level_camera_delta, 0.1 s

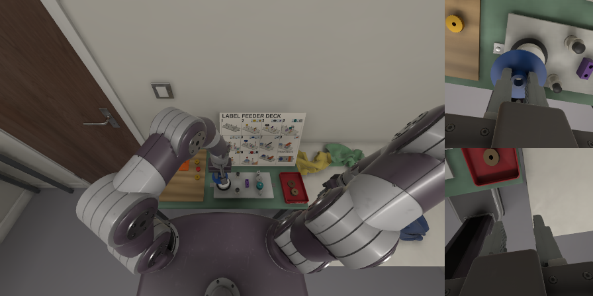R 403 637 211, 0 100 1, 100 0 1, 39. L -13 713 343, -1 100 1, 100 1 0, 21. Base. Head 0 55. Camera 1681, 0 82 57, 100 0 0

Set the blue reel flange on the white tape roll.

R500500500 L517506498500500499479 B500500500 E500500
